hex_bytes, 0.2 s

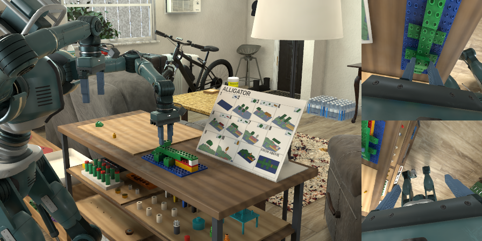R -274 263 1242, 0 100 0, -18 0 -98, 110. L -66 508 1515, 0 100 0, -78 0 -63, 30. Base. Camera 590, 0 27 96, 100 1 0

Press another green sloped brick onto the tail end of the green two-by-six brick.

800800800800800800000800800800800800800FFF800800800
